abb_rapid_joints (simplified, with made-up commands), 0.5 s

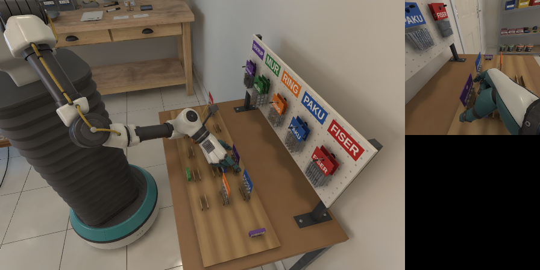R joints -8 37 75 -21 -61 154, 361 -649 75, 61 -36 -71, -50 -86 0, 60, tips 15 -4 125, 15 98 126, 6 44 74, -10 40 66, -21 39 60. Torso joints 450. Base. Camera -71 -941 716, 48 51 -71, 72 -69 -1
MoveAbsJ [-8.0,37.5,74.9,-21.4,-60.8,153.8], v10, fine, tool0;
g_MoveTo 60.1;
Set_thumb [14.7,-4.4,124.6];
Set_index [14.8,97.8,125.6];
Set_middle [6.1,43.5,74.2];
Set_ring [-9.9,40.2,66.1];
Set_little [-21.5,38.8,59.6];
Set_torso [449.8];
Set_base [0.0,0.0,0.0];

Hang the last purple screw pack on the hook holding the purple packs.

MoveAbsJ [-7.3,37.0,73.6,-22.0,-60.0,153.9], v20, fine, tool0;
g_MoveTo 44.7;
Set_thumb [14.7,6.6,124.6];
Set_index [14.8,86.7,125.7];
Set_middle [6.2,43.7,73.4];
Set_ring [-9.9,40.2,66.2];
Set_little [-21.3,38.9,59.1];
Set_base [0.0,0.1,0.0];
